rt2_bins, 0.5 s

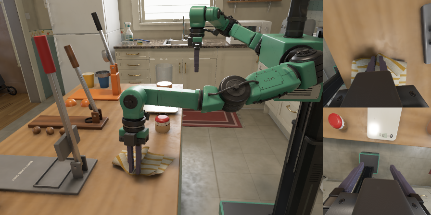R 399 -133 220, 0 0 -100, 0 -100 0, 80. L 600 362 15, 2 14 -99, 99 -15 0, 12. Camera 445 932 485, 10 -91 -41, -99 -10 -2

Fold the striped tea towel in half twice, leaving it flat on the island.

0 128 128 128 128 128 128 0 128 128 128 128 128 128 237
